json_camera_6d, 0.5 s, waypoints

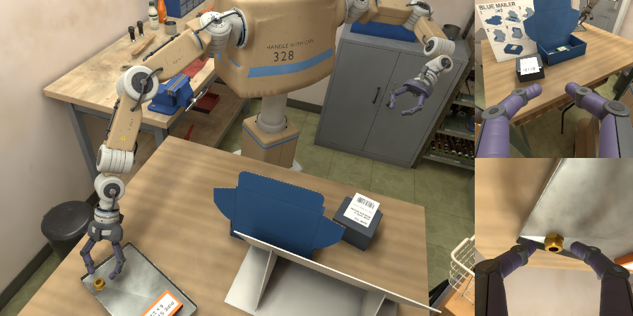R -359 301 908, -15 97 17, 98 18 -13, 41, tips 0 -29 146, 0 29 147. L 538 -164 1141, -71 66 -25, -67 -53 52, 28, tips 0 22 146, 0 -23 146. Base. Camera 887, 4 -73 -68
{"right": {"position": [-0.359, 0.301, 0.908], "rotation": [0.162, -0.150, 0.975, 0.975, 0.175, -0.135], "gripper": 0.041, "thumb": [0.000, -0.029, 0.146], "index": [0.000, 0.029, 0.147]}, "left": {"position": [0.538, -0.164, 1.141], "rotation": [-0.214, -0.536, -0.817, -0.673, -0.526, 0.521], "gripper": 0.028, "thumb": [0.000, 0.022, 0.146], "index": [0.000, -0.023, 0.146]}, "base": [0.000, 0.000, 0.000]}

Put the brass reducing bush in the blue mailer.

{"right": {"position": [-0.364, 0.322, 0.904], "rotation": [0.263, -0.092, 0.960, 0.935, 0.268, -0.231], "gripper": 0.041, "thumb": [0.000, -0.029, 0.146], "index": [0.000, 0.029, 0.147]}, "left": {"position": [0.538, -0.164, 1.141], "rotation": [-0.213, -0.536, -0.817, -0.673, -0.526, 0.521], "gripper": 0.028, "thumb": [0.000, 0.022, 0.145], "index": [0.000, -0.023, 0.146]}, "base": [0.000, 0.000, 0.000]}
